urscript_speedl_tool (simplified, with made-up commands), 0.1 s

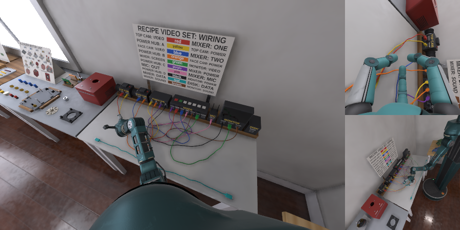R -314 645 491, -42 50 75, 62 -45 65, 26, tips 0 -21 153, 19 11 153, -18 10 152. Base. Head -18 50. Camera 734, 0 76 65, 100 0 0

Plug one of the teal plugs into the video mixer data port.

speedl(in_tool([0.052, -0.159, -0.007, 0.51, 0.29, -0.34]), a=5)
rq_move(210)
set_thumb([0.000, 0.000, 0.000])
set_index([0.000, 0.000, 0.000])
set_middle([0.000, 0.000, 0.000])
set_base([0.000, 0.000, 0.00])
set_head([0.00, 0.00])
